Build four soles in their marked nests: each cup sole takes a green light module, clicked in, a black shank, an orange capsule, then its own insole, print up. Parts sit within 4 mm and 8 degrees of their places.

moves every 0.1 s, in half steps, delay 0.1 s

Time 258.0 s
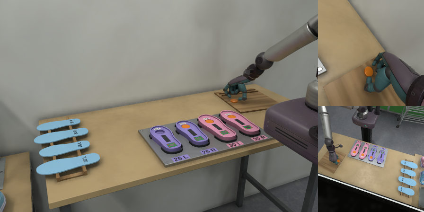C524 R588636580500600500425500567024t516519607i516574608m507543574r490540566l478539560e658528514

R499498497
hold
hold
hold
R499498497
R497498496
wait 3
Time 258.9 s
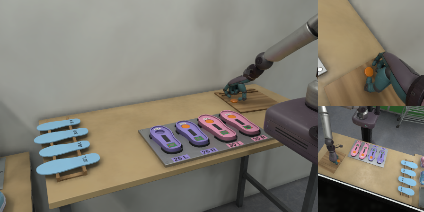C524 R588636579500600500425500567024t516519607i516574608m507543574r490540566l478539560e657528514

R499502497
R499506497
R499512497
R498512499
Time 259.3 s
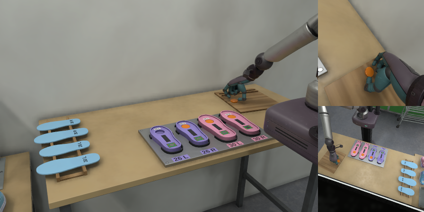C524 R588637579500600500425500567024t516519607i516574608m507543574r490540566l478539560e657528514

R501510498
R501508498
R501504498
hold
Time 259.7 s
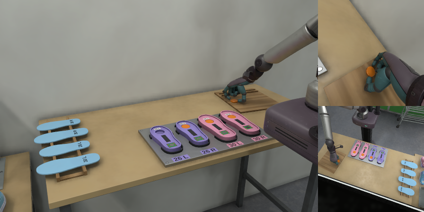C524 R588639579500600500425500567024t516519607i516574608m507543574r490540566l478539560e657529515

hold
Rt501504500i501494500
hold
Ri501494500
Rt500503500i500494500
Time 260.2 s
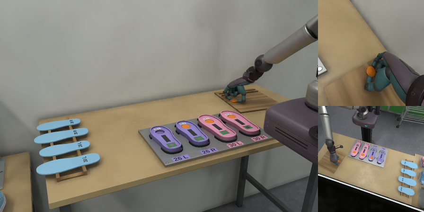C524 R588639579500600500425500567019t517522607i517570608m507543574r490540566l478539560e656529515

Ri500494500
Rt500500499i501498499
Rt500503498i501497497m500500497r500500497l501500498
hold
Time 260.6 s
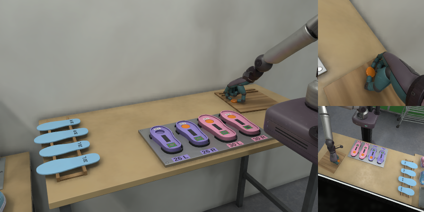C524 R588639579500600500425500567018t517522607i517566609m507543574r490540566l478539560e656529515

R499496497t500505498i500495498m500500497r500500497l501500497
R499474497m500500497r500500497
R493450492m500500497l501500498
R471434470m500500497r500500497l500500498
